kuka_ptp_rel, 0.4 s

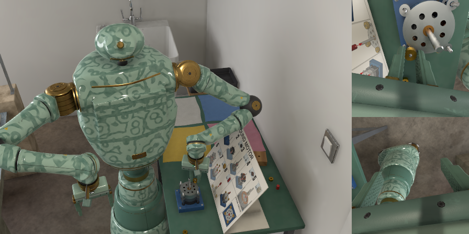R joints 98 53 -106 127 -122 93 -135, 354 -208 275, 0 1 -100, 1 -100 -1, 98. L joints 34 58 -81 135 69 -98 78, 214 218 105, 0 -1 -100, -50 -86 1, 19. Torso joints 451. Base. Camera 1215 -180 1335, -74 23 -63, 32 95 -2

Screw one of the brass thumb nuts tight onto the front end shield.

L: PTP_REL {A1 -2.28, A2 -0.23, A3 2.40, A4 0.12, A5 -0.12, A6 -1.19, A7 21.56}
L: GRIP(0.0)
